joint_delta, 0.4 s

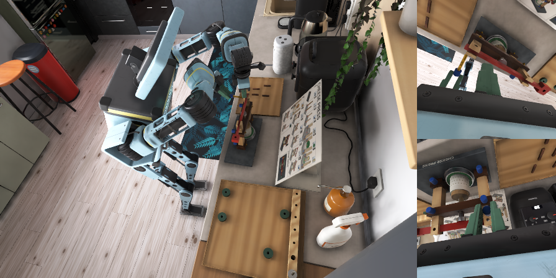R joints 133 -12 -96 101 -104 97 -59, 401 114 1097, 64 -11 -76, 17 99 -1, 16. L joints 126 18 -83 86 105 -102 -101, 485 55 1158, 0 0 -100, 14 -99 0, 0. Torso joints 459. Base. Camera 570 -783 2028, -21 55 -81, 98 12 -17

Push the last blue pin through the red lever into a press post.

R505499498503500501503484 L486531512520487491316500 T499
